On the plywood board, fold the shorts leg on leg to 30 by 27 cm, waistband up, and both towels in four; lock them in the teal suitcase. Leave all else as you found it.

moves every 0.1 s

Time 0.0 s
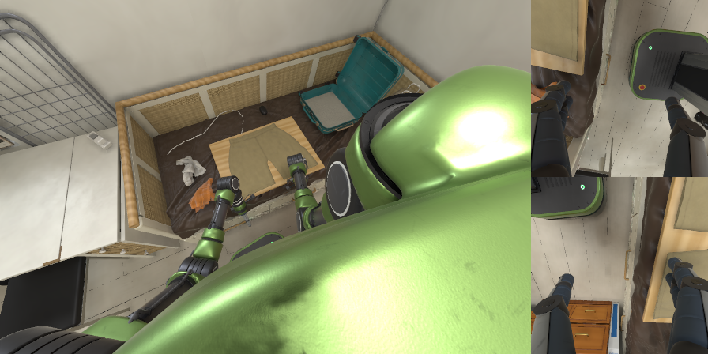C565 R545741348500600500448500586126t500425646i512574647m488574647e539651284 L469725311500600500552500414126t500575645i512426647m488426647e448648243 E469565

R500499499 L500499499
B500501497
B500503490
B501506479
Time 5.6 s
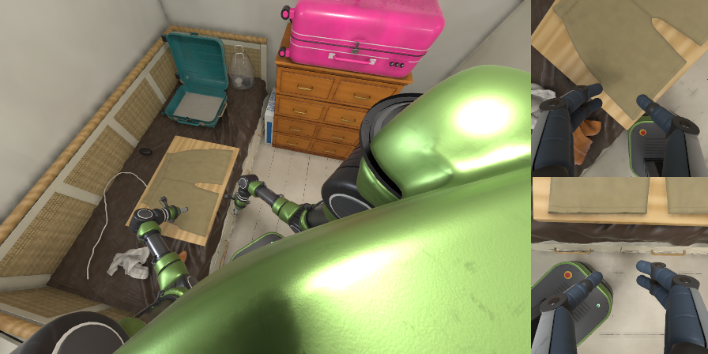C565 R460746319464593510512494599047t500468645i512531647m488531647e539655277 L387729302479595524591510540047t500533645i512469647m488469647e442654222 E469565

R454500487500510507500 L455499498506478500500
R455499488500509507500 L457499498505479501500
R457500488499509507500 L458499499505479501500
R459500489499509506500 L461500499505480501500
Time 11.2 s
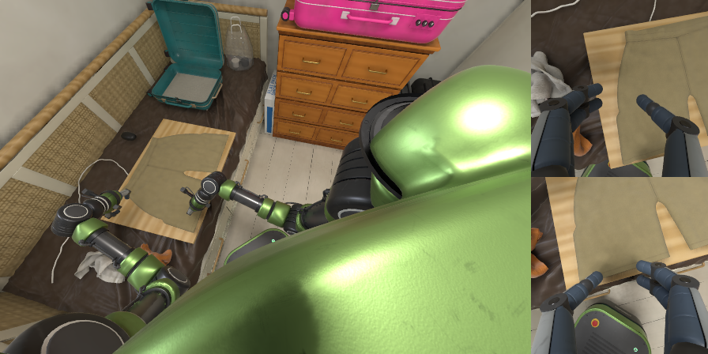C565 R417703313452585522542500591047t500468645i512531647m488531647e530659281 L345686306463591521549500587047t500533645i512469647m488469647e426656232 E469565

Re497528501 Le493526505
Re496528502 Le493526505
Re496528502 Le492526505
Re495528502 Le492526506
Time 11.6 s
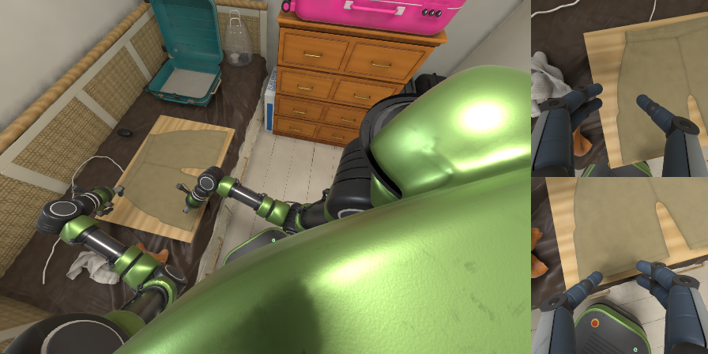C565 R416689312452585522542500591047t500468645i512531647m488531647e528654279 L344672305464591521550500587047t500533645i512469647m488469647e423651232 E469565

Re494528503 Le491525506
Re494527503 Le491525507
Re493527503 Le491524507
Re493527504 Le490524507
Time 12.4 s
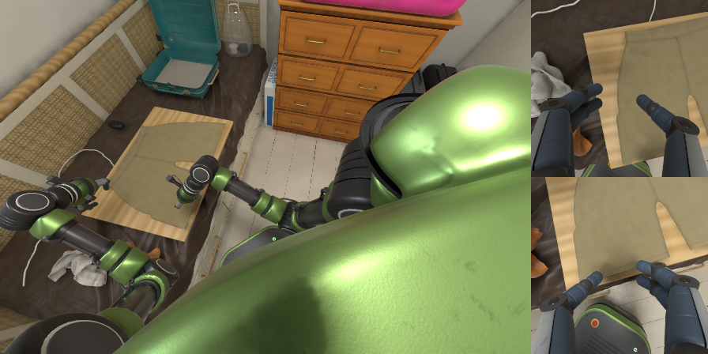C564 R416670312452585522541500591047t500468645i512531647m488531647e524652282 L344652304463591521549500587047t500533645i512469647m488469647e417647236 E469565

Re489526505 Le488522509
Re489526505 Le487522509
Re488526506 Le487521509
Re488525506 Le487521509
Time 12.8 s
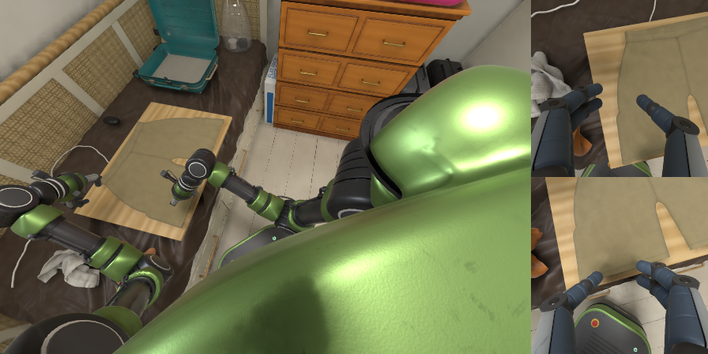C564 R419661314452585523543500590047t500468645i512531647m488531647e523652284 L347644307464591521551500586047t500533645i512469647m488469647e414646241 E469565

Re488522506 Le488518509
Re489520505 Le489516508
Re490517505 Le490514506
R501500500e491515504 Le491513507
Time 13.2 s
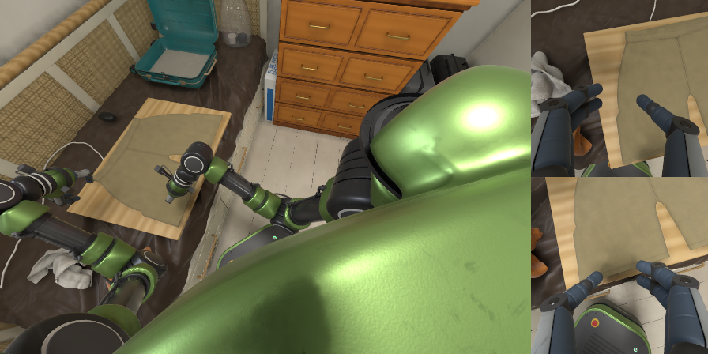C565 R417654313452585522542500591047t500468645i512531647m488531647e519651286 L346637306464591521550500587047t500533645i512469647m488469647e410644243 E469565

Re492514504 Le492511506
Re492513504 L501500500e493510505
Re493511504 Le494509505
Re494510503 L501500500e495508504
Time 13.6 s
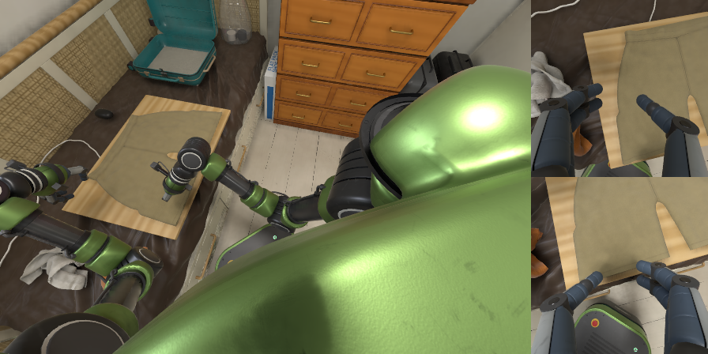C565 R418649310452585522541500591047t500468645i512531647m488531647e517650285 L346632302463591521549500587047t500533645i512469647m488469647e408642242 E469565

Re494508503 Le496507504
R501500499
Re496506502 Le497505503
hold
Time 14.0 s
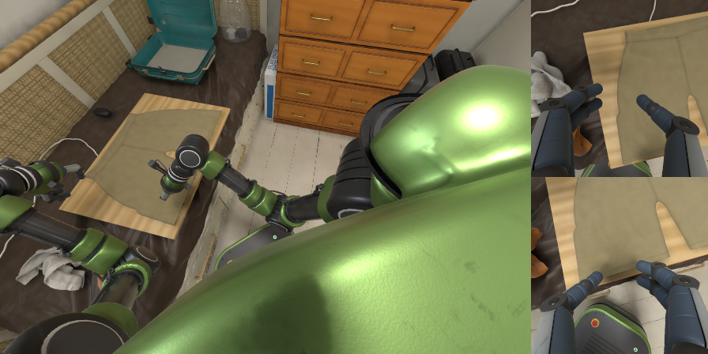C565 R418649310452585522542500591047t500468645i512531647m488531647e515653285 L346632303464591521550500587047t500533645i512469647m488469647e406644243 E469565

hold
hold
R501500500
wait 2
E508498
E530493
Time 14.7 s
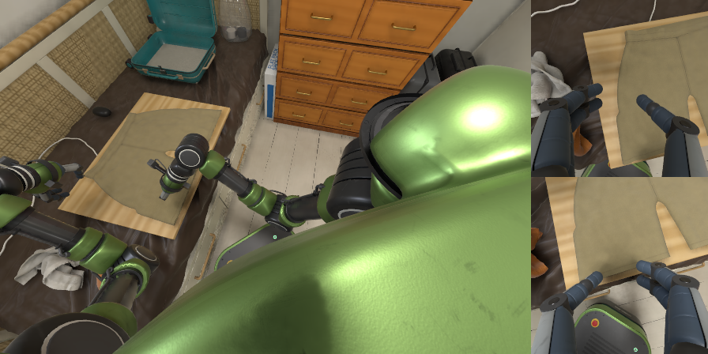C565 R418648310452585522542500591047t500468645i512531647m488531647e515652285 L346631303464591521550500587047t500533645i512469647m488469647e406643243 E469565

E563485
E597476
E623470
E637466
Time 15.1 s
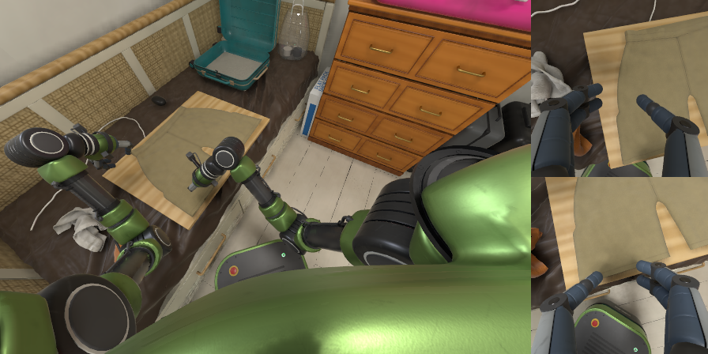C561 R441649330459585534563500577047t500468645i512531647m488531647e528653281 L370632341470591529570500571047t500533645i512469647m488469647e412644268 E488560

E635467
E617471
E586479
hold
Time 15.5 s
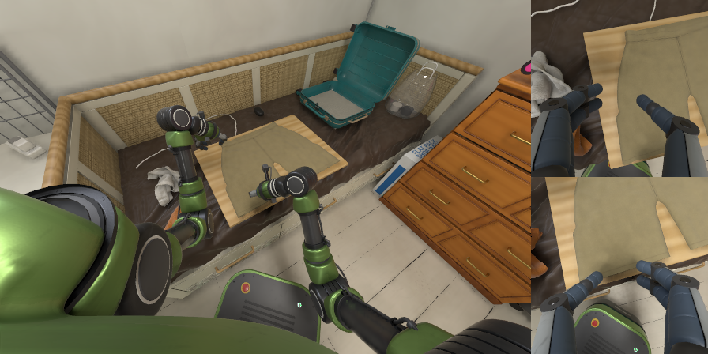C554 R499650340484585550595500531047t500468645i512531647m488531647e547655252 L445633388490591541597500523047t500533645i512469647m488469647e442646303 E515554

hold
hold
hold
hold
hold
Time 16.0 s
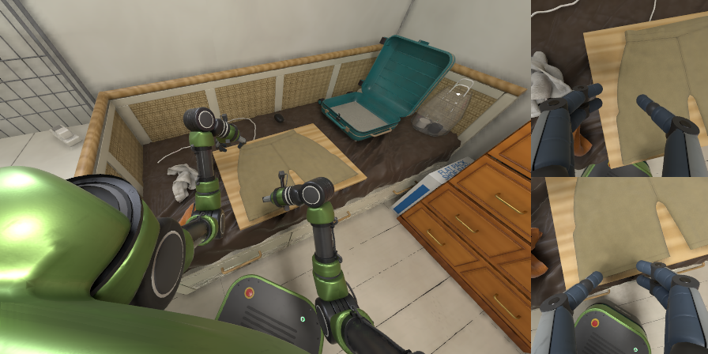C552 R512650341489585552598500521047t500468645i512531647m488531647e550655248 L464633394495591542599500512047t500533645i512469647m488469647e451646310 E522552

hold
R496503499499499500500t500501500i500499500m500499500 L501505506t500499500i500501500m500501500
R491506499497498499500t500507499i500494499m500494499 L501510515t500492499i500506499m500506499
R486510498496497499500t500503500i500497500m500497500 L501517524499499500500t500497500i500503500m500503500
R483512498495497499500t500508498i500493499m500493499 L501520530t500491498i500507498m500507498
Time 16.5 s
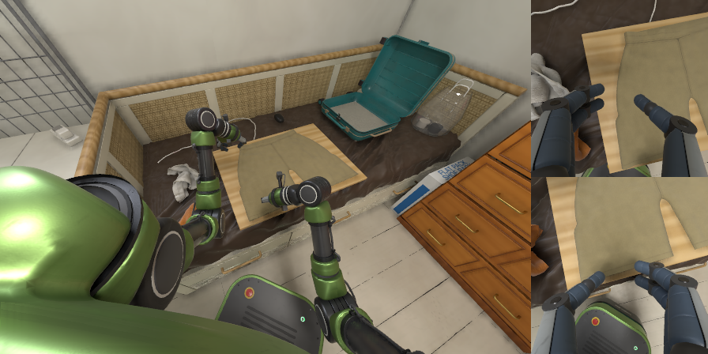C552 R510653339490586550598500521039t500472645i512528646m488528646e548655247 L465637397495591541599500511039t500528645i512472646m488472646e452646310 E522552

R481514498494496499500t500499500i500501500m500501500 L502524534499500500500t500501500i500499500m500499500
R479515498494496498500i500501500m500501500 L503525538499500500500t500502501
R477516498493496498500 L503528540499500500500
R476517498493495498500t500498501 L502529543499500500500i500499501m500499501
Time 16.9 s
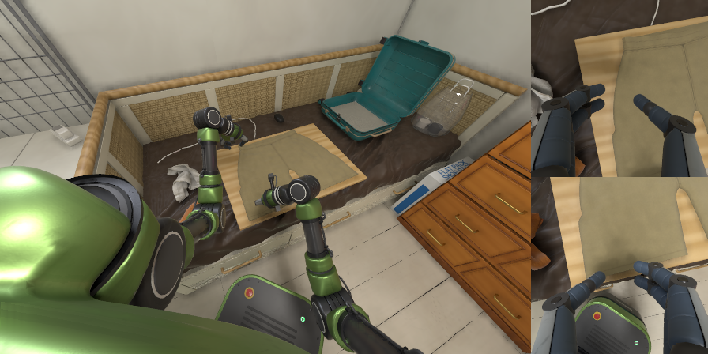C552 R504657340489590543596499526039t500471645i512528646m488528646e547653251 L465644410495592539599500512040t500529645i512472646m488472646e452643315 E522552

R475518497493495498500 L502530544499500500500
R475518497493495498500 L502530544499500500500
R476517497493495498500 L503530543499500500500
R477516498493495498500 L502528541
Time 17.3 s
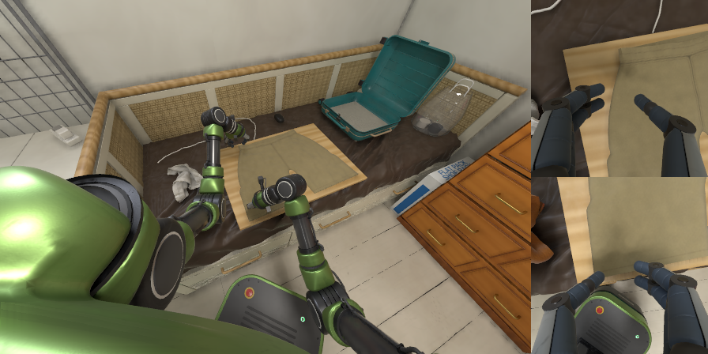C552 R496663340489593535595499531041t500470646i512528646m488528646e544652254 L465654424495593537599500513041t500530646i512471647m488471647e452637322 E522552

R478516498494496498500 L502526539499500499500
R480514498494496499500 L502524536
R482513497495497499500 L502521531
R485511498496497499500 L501518526500500500500
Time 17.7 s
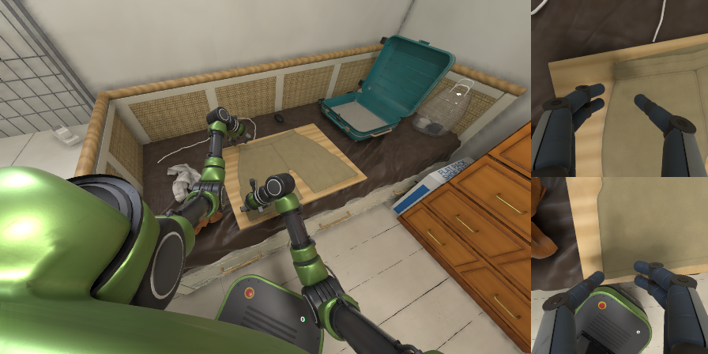C552 R489668339489595528593500536041t500470646i512528646m488528646e541650256 L466663436496593536599500513041t500530646i512471647m488471647e452630330 E522552

R490507498 L501511517
hold
hold
hold
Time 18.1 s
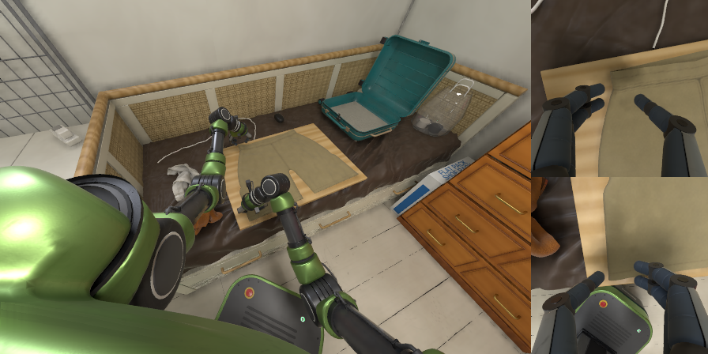C552 R486670338490596526593500537041t500470646i512528646m488528646e540650257 L466666441496593536599500512041t500530646i512471647m488471647e453626333 E522552

hold
hold
R499505501498500498500 L501507501498500500500
R498512502496500496500 L502515502496500499500
R497519503494501494500 L503525504494500498500
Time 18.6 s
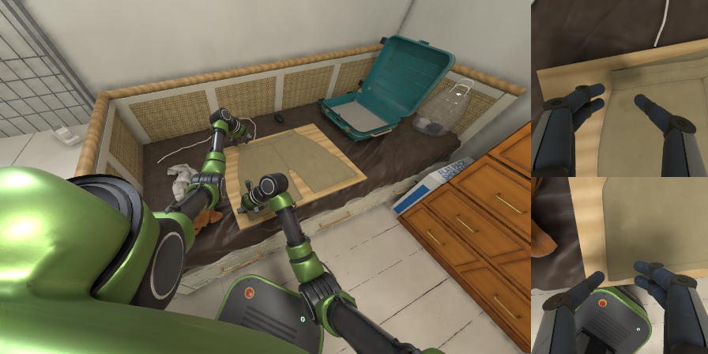C552 R486672339492597523593499537041t500470646i512528646m488528646e539649258 L466669442496594534599500512041t500530646i512471647m488471647e452625334 E522552

R496523503493501493500 L503529504494501498500
R496523503493501493500 L503529503494501498500
R496521502494501493500 L502526503495501499500
R498514501 L502517501496500499500
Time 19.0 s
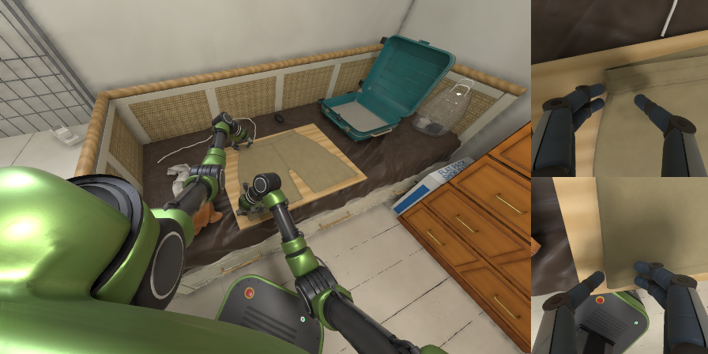C552 R485679340499599517593495537041t500470646i512528646m488528646e537647261 L467678443498596528599499512041t500530646i512471647m488471647e452619338 E522552

hold
R500502500
hold
L500499499
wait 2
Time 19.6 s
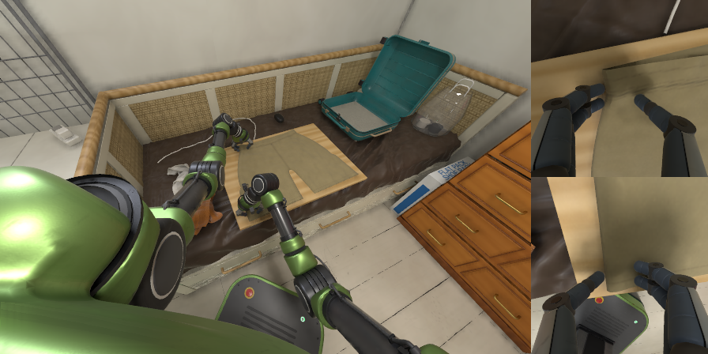C552 R485681340501599515593493536041t500470646i512528646m488528646e536647262 L467680443498597526599498512041t500530646i512471647m488471647e452617340 E522552

hold
R501500499
R501501499 L500500498
R501502499
R500503499 L501501498
R500503499
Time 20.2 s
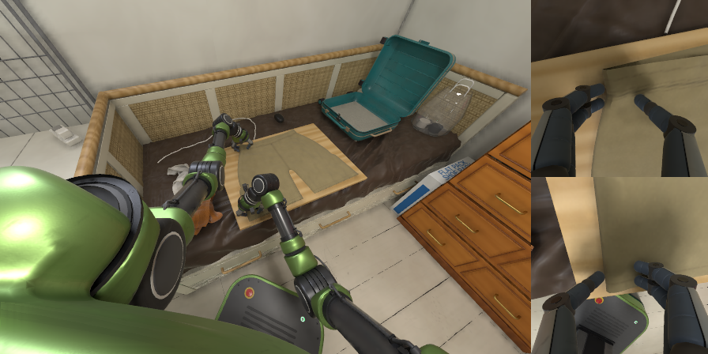C552 R485682340501599515593493536041t500470646i512528646m488528646e536647262 L467681443498597526599498512041t500530646i512471647m488471647e452617340 E522552

L501500499
R501501499 L500500499
L500500499
R501501499
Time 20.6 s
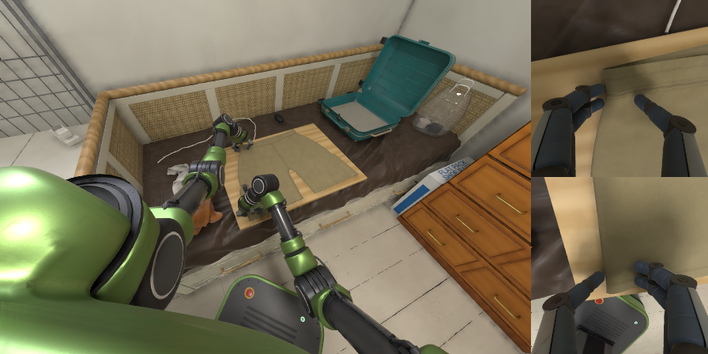C552 R485683340501599515593493536041t500470646i512528646m488528646e536647262 L468681443498597526599498512041t500530646i512471647m488471647e452617340 E522552

R500500499
hold
hold
hold
R500501499 L500500499
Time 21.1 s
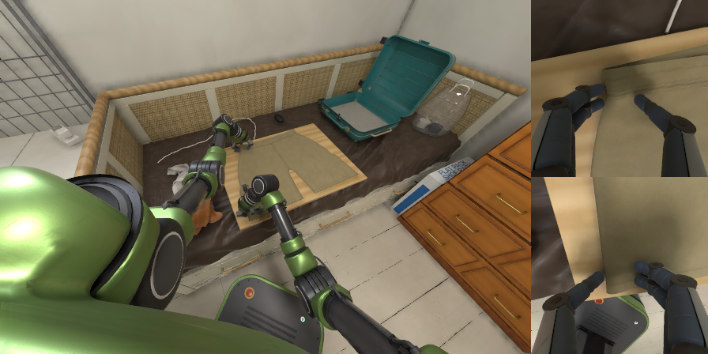C552 R485683340501599515593493536041t500470646i512528646m488528646e536647262 L467681443498597526599498512041t500530646i512471647m488471647e452617340 E522552

R500502499 L500501499
R501503499
R501503500 L501500498
R501503500 L501500498
